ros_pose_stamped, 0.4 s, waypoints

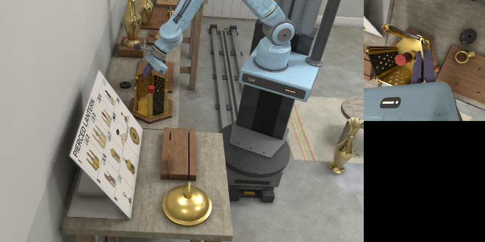R 532 -414 134, 49 -35 -80, -58 -82 0, 2. Base. Camera 1686 245 986, -71 -30 -63, -43 90 6
pose: {position: {x: 0.5319, y: -0.4136, z: 0.1340}, orientation: {x: 0.904, y: -0.286, z: 0.302, w: 0.097}}
gripper: {position: 0.0018}
base: {forward: 0.0000, left: 0.0000, turn_left: 0.000}

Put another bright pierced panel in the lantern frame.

pose: {position: {x: 0.5329, y: -0.4125, z: 0.1148}, orientation: {x: 0.904, y: -0.285, z: 0.303, w: 0.096}}
gripper: {position: 0.0000}
base: {forward: 0.0000, left: -0.0001, turn_left: 0.000}
